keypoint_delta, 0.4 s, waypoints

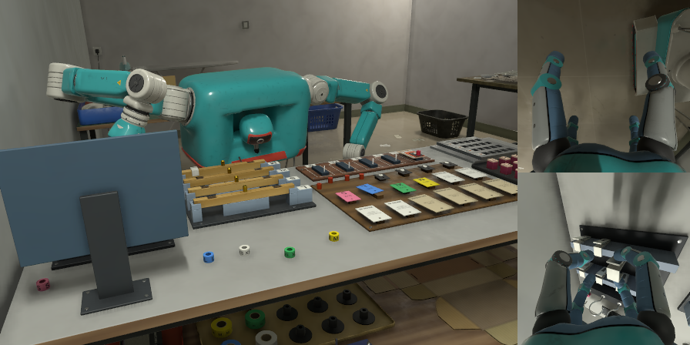R -352 310 939, -44 88 -16, 82 32 -48, 43, tips 0 -27 123, 28 0 124, 0 29 123, -27 0 123. L 346 696 1582, 0 100 0, -46 0 -89, 126, tips 0 73 123, 73 0 123, 0 -73 123, -73 0 123. Base. Camera 1241, -1 33 94, 100 4 0

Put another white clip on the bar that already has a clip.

R558466540503501501496499505t500500501i497500499m500497499r500500500 L500500501500500498499500499 B500500500
